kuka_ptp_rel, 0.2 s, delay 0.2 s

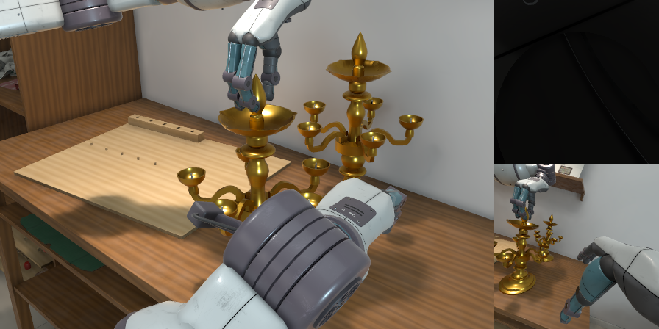R joints 28 44 35 112 85 -79 -9, 603 -498 277, 29 43 -86, 88 23 41, 119, tips 21 -14 152, 30 130 154, 6 130 155. L joints 117 3 -76 60 125 -105 -86, 691 -172 369, -2 -1 -100, 89 45 -2, 40, tips 22 -28 153, 34 -88 155, 9 -88 154. Torso joints 469. Base. Camera 236 -939 664, 44 79 -42, 87 -50 -3

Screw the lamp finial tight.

R: PTP_REL {A1 -0.15, A2 -0.12, A3 0.02, A4 -0.19, A5 0.00, A6 0.01, A7 -0.24}
L: PTP_REL {A1 -0.06, A2 4.85, A3 -0.94, A4 7.73, A5 -2.93, A6 11.59, A7 15.62}
L: GRIP(35.3)
L: SET_thumb({thumb_x 0.1, thumb_y 7.5, thumb_z 1.8})
L: SET_index({index_x 0.0, index_y -3.4, index_z 0.8})
L: SET_middle({middle_x 0.0, middle_y -1.7, middle_z 0.9})
SET_torso({t1 1.0})
